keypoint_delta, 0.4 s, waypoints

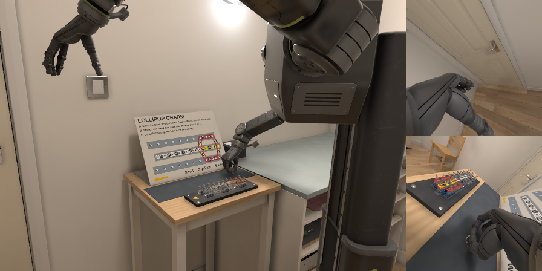R 132 453 1186, 4 100 -6, -82 0 -58, 0, tips 15 35 92, 18 43 92, 6 38 53, -8 36 47, -18 35 43. L -281 6 636, 0 100 0, 100 0 -8, 81, tips 13 10 103, 18 -89 104, 3 -89 105, -11 -90 102, -24 -88 86. Base. Camera 466, 0 23 97, 100 -1 0

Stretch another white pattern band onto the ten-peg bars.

R492508494504500503496500497t500507495i499493496m500499500r500500500l500499500 L500500499500500501500500501 B500500500
